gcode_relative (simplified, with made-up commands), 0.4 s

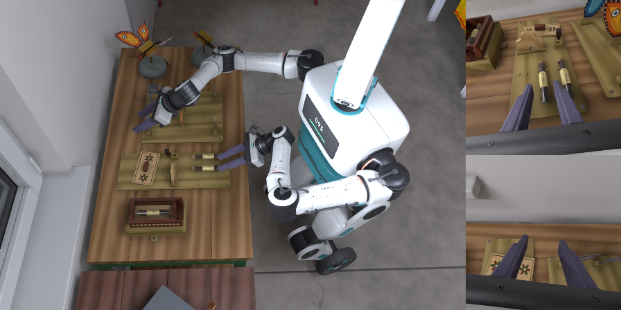R 651 -318 190, 62 -35 -71, -49 -87 0, 57. L 417 -138 57, 76 -27 -59, -34 -94 0, 38. Base. Camera 684 591 1317, -21 -50 -84, -93 37 2

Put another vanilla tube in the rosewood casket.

T2 G91 G1 X0.3 Y0.1 Z-24.2
